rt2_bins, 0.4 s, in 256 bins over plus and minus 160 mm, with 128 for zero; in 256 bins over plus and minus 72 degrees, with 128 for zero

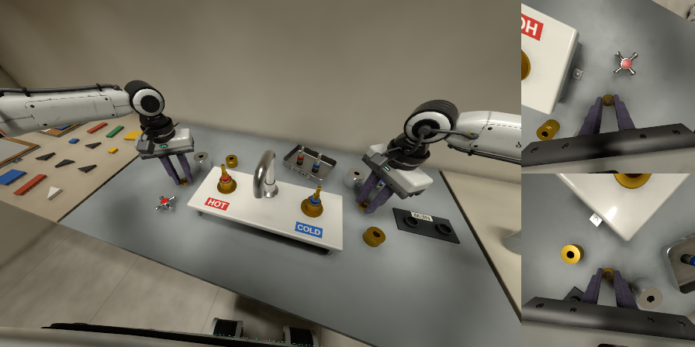R 450 -266 25, 0 0 -100, 94 35 0, 27. L 497 284 26, 0 0 -100, -34 94 0, 27. Base. Camera 150 7 443, 69 6 -73, 9 -100 0

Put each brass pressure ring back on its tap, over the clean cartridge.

0 118 158 183 128 128 150 228 119 98 183 128 128 126 228 128 128 128
